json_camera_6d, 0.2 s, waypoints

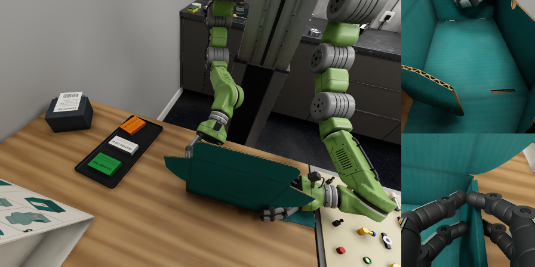R -14 100 560, -42 88 -21, -90 -44 -5, 0, tips 19 -8 146, 18 5 143, -18 15 145, -18 -7 142. L 196 166 575, -92 -2 40, 32 -63 70, 126, tips 18 86 139, 18 -88 138, -18 -86 139, -18 84 141. Base. Camera 1427, 9 -68 -73
{"right": {"position": [-0.014, 0.100, 0.560], "rotation": [0.142, -0.170, -0.975, -0.895, -0.442, -0.054], "gripper": 0.000, "thumb": [0.019, -0.008, 0.146], "index": [0.018, 0.005, 0.143], "middle": [-0.018, 0.015, 0.145], "ring": [-0.018, -0.007, 0.142]}, "left": {"position": [0.196, 0.166, 0.575], "rotation": [-0.236, -0.774, -0.588, 0.324, -0.633, 0.703], "gripper": 0.126, "thumb": [0.018, 0.086, 0.139], "index": [0.018, -0.088, 0.138], "middle": [-0.018, -0.086, 0.139], "ring": [-0.018, 0.084, 0.141]}, "base": [0.000, 0.000, 0.000]}

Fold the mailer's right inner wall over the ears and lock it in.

{"right": {"position": [-0.014, 0.100, 0.559], "rotation": [0.137, -0.170, -0.976, -0.897, -0.439, -0.049], "gripper": 0.000, "thumb": [0.019, -0.007, 0.145], "index": [0.018, 0.008, 0.145], "middle": [-0.018, 0.005, 0.141], "ring": [-0.018, 0.003, 0.137]}, "left": {"position": [0.196, 0.166, 0.575], "rotation": [-0.235, -0.776, -0.584, 0.324, -0.630, 0.706], "gripper": 0.126, "thumb": [0.018, 0.086, 0.140], "index": [0.018, -0.086, 0.139], "middle": [-0.018, -0.086, 0.139], "ring": [-0.018, 0.084, 0.140]}, "base": [0.000, 0.000, 0.000]}
